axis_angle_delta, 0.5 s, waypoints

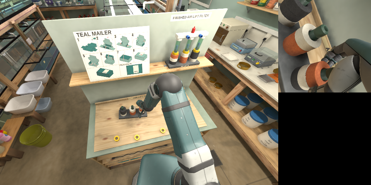R 531 290 985, 20 -16 -97, 63 77 0, 57, tips 15 11 125, 21 83 126, 4 83 125. Base. Head 14 49. Camera 15 191 1808, 63 15 -76, 23 -97 0

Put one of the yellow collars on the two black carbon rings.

position: 0.0 0.0 0.8; gripper: 6.9; thumb: 0.0 -0.6 0.0; index: 0.0 0.6 0.0; middle: 0.0 0.6 0.0
